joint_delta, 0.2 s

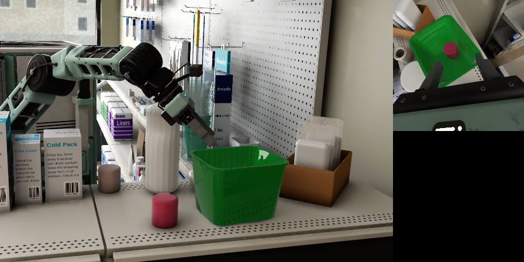R joints -34 40 -20 48 44 61 -49, 849 273 203, 36 61 -71, 87 -49 2, 70. Torso joints 990. Camera 1791 -314 477, -84 49 -23, 50 87 4

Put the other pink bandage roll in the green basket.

R466476430552466528564504
